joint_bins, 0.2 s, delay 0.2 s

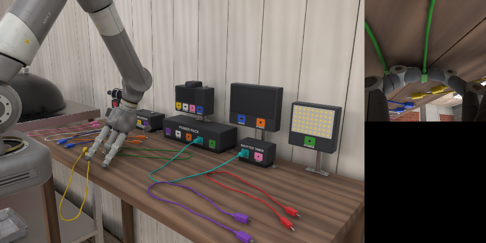R joints 2 28 7 120 3 55 124, 443 108 6, -26 26 -93, -83 -55 8, 9, tips 0 -19 158, 30 125 157, 0 14 161, -30 122 160. Torso joints 718. Base. Camera -116 -783 392, 70 67 -25, 69 -72 0

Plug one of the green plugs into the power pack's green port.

128 126 128 128 127 130 128 0 128 129 129 128 124 131 128 128 130 128 123 132 128 128 128 128
